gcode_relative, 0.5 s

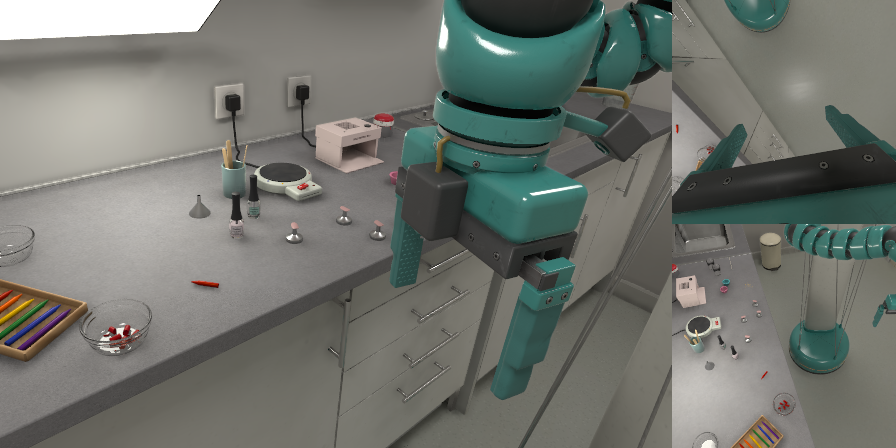R 635 73 279, 0 0 -100, 0 100 0, 110. Camera 840 279 497, -41 -78 -48, -90 43 7

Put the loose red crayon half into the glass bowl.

G91 G1 X21.0 Y-6.1 Z13.0 A6.9 B-1.0 C-1.8 S70.0
